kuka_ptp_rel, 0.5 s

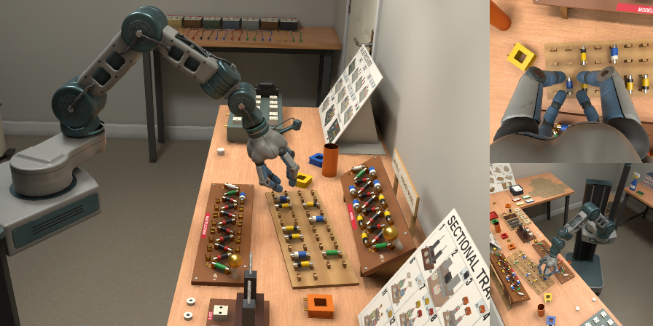R joints -15 72 36 97 -6 21 129, 539 -381 80, 32 -31 -90, -95 -2 -33, 34, tips 0 -27 158, 27 0 158, 0 26 157, -27 0 157. Torso joints 582. Base. Camera -587 -1161 794, 70 57 -44, 63 -77 1

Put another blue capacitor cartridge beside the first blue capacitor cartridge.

PTP_REL {A1 0.30, A2 -1.01, A3 2.89, A4 -0.46, A5 0.36, A6 -2.64, A7 -1.82}
GRIP(34.2)
